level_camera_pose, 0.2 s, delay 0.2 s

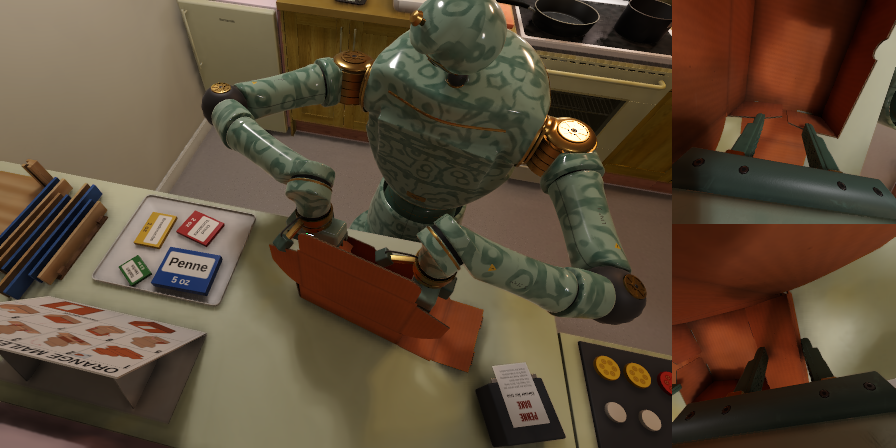R -9 644 351, 9 98 -18, -88 16 44, 47. L 180 632 262, 0 100 1, 45 -1 90, 53. Base. Camera 711, 3 82 57, 100 -4 0
R498661338509598482412516544047 L545658316500600501545499590053 B500500500

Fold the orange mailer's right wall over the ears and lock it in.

R497664336492596472410505544047 L545661316501600501545499589055
